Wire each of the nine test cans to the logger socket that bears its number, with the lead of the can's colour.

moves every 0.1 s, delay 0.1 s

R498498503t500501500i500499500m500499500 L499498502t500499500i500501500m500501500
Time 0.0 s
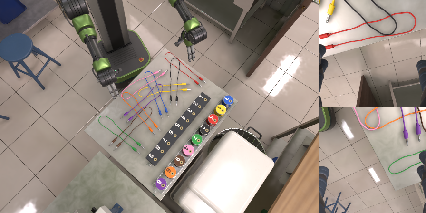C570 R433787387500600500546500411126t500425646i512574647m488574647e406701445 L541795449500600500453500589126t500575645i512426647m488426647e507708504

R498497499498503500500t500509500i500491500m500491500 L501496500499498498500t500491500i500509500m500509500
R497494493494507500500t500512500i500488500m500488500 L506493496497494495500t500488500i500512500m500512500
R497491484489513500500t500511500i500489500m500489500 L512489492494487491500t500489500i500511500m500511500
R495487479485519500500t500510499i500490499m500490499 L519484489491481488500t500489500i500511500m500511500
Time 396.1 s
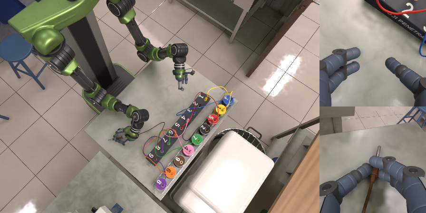C570 R437837322420558484459467585000t500492644i512502644m488514647e407831388 L538818401525593475473482405036t500527645i512474647m488474647e480830468

Rt500520489m500477490
Rt500518490i500491495m500478490
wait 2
R498499501501499501500
R499494501502497503500
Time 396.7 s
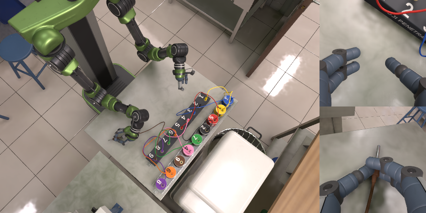C570 R437837322420558484459467585000t500494643i512499642m488514647e407831388 L538818401525593475473482405036t500527645i512474647m488474647e480830468

R501485500503492508500t500517491m500476489
R504476499505488513500t500512494i500495498m500480491
R510471498508482519500t500506498i500500501m500484494
R517470496510478524500t500504499i500501501m500486495
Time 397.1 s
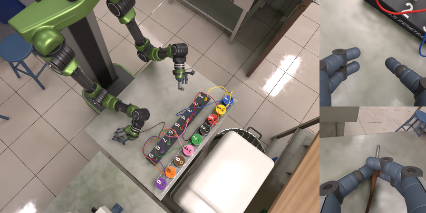C570 R438834322417552480456460580000t500494643i512499642m488514647e408831388 L538818401525593475473482405036t500527645i512474647m488474647e480830468

R524471494512474529500
R528471492513471532500t500506498
R531472491514470534500
R532472491514470534500t500508496i500499499m500486494
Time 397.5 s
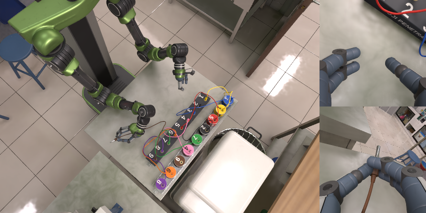C570 R445823319413529461452436560000t500492644i512501644m488514647e414829388 L538818401525593475473482405036t500527645i512474647m488474647e480830468

R532472490515471534500t500511495i500497498m500484493
R532472490515471534500t500507497i500499500m500487495
R531471490515471535500
R532472490515470535500
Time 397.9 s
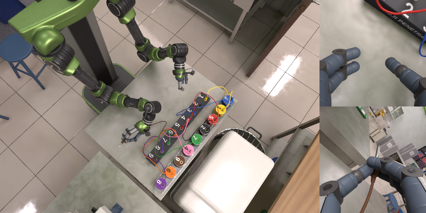C570 R456813315424505435467411531000t500492644i512500643m488514647e419826389 L538818401525593475473482405036t500527645i512474647m488474647e480830468

R532471490515471535500
R532472489514471535500
R533475488514471536500
R535478487515471537500
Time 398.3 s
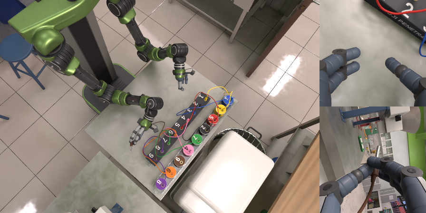C570 R468803311452493413500400508000t500492644i512501644m488514647e421825390 L538818401525593475473482405036t500527645i512474647m488474647e480830468

R537482486515472537500
R538485486515472537500
R539488485515472537500
R540488485515472538500
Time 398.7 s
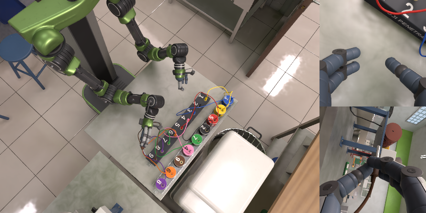C570 R481797306486497401541409497000t500492644i512501644m488514647e425823388 L538818401525593475473482405036t500527645i512474647m488474647e480830468

R541489484515473538500
R541489484515473538500
R541490484515473538500
R542491484515473539500
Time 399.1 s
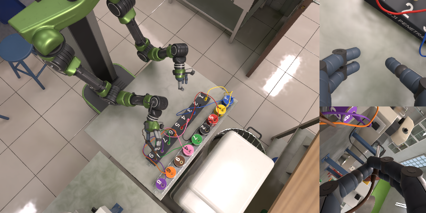C570 R496793300516516402577436502000t500492644i512501644m488514647e432816384 L538818401525593475473482405036t500527645i512474647m488474647e480830468

R542492483515473539500
R542494483515474539500t500508497i500499499m500485494
R542498483515474539500t500513494i500496498
R540503485515474539500t500515492i500494497m500483493
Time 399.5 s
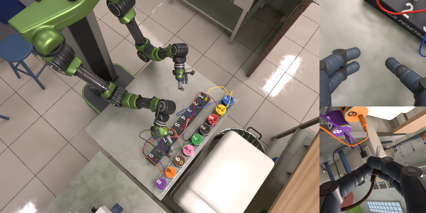C570 R511792294531544415594474521000t500492644i512501644m488514647e442804377 L538818401525593475473482405036t500527645i512474647m488474647e480830468

R532514488515475538500t500517491i500493496m500481492
R523525491513478535500t500519489i500491495m500479491
R513535494510483526500t500520488i500490494m500477489
R506537497507489517500
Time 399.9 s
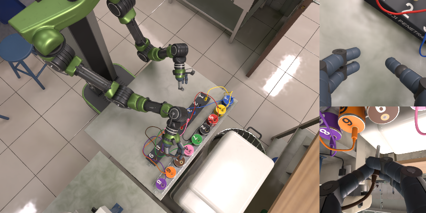C570 R523795290528568432590506543000t500493643i512499643m488514647e451788371 L538818401525593475473482405036t500527645i512474647m488474647e480830468

R501531499504494509500i500491495
R499521501502497505500t500514493i500495498m500481492
R498512501t500508497i500499500m500486495
Rt500507498i500501501m500487496
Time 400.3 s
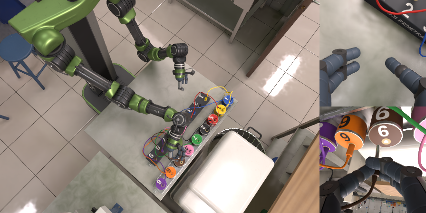C570 R525807289520579442581520556000t500494643i512499642m488514647e452785370 L538818401525593475473482405036t500527645i512474647m488474647e480830468

Rm500487495
Ri500499500
hold
hold
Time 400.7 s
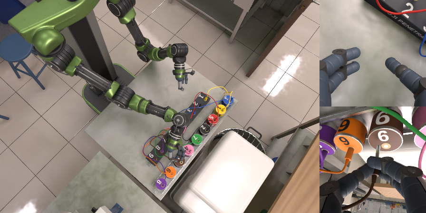C570 R525809289520579442580521556000t500493644i512501644m488514648e452785370 L538818401525593475473482405036t500527645i512474647m488474647e480830468

hold
hold
R499498501
hold
hold
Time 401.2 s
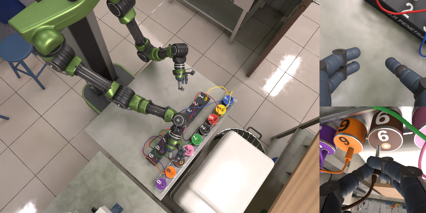C570 R525809289520579442580521556000t500493644i512501644m488514648e452785370 L538818401525593475473482405036t500527645i512474647m488474647e480830468

R498496500
R498495500
R498495500
hold
hold
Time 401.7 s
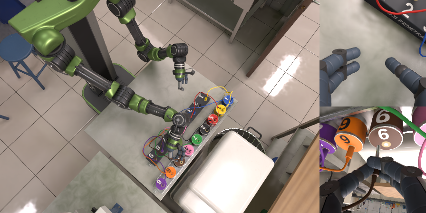C570 R525808289520579442580521556000t500493644i512501644m488514648e452785370 L538818401525593475473482405036t500527645i512474647m488474647e480830468

hold
R502500502
R505502503501500500500
R508504503
R509505502
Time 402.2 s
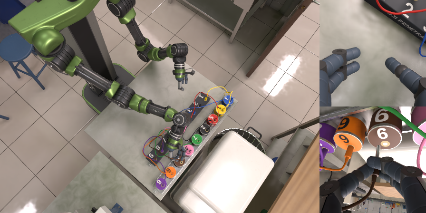C570 R525808289520579442580521556000t500493644i512501644m488514648e453784370 L538818401525593475473482405036t500527645i512474647m488474647e480830468

R507505500501500500500
R504504498
R502504497
R500504497
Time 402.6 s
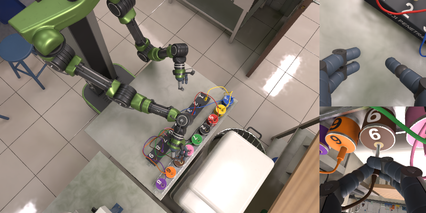C570 R529810290520580443580520556000t500493644i512501644m488514648e455780369 L538818401525593475473482405036t500527645i512474647m488474647e480830468

R499505498
R499505500
hold
hold
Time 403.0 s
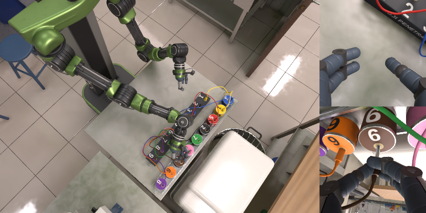C570 R529812289520580443580520556000t500493644i512501644m488514648e455778369 L538818401525593475473482405036t500527645i512474647m488474647e480830468

hold
hold
R498501501
R498504501
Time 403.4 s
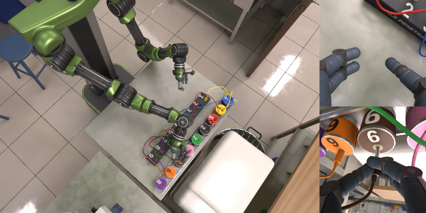C570 R529812289520580443580520556000t500493644i512501644m488514648e455778369 L538818401525593475473482405036t500527645i512474647m488474647e480830468

R498505501
R498505501
R498505501
R498506501t500510495i500497498m500485494
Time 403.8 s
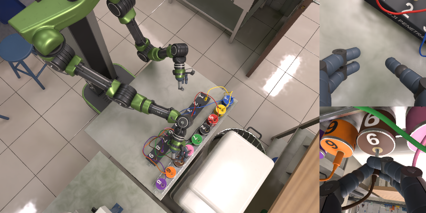C570 R529814289520580443580520556000t500493644i512501644m488514648e455779369 L538818401525593475473482405036t500527645i512474647m488474647e480830468

R498508500t500513494i500495498m500484494
R498509500t500515492i500494496m500482492
Rt500517491i500492496m500480491
Rt500518490i500491495m500478490
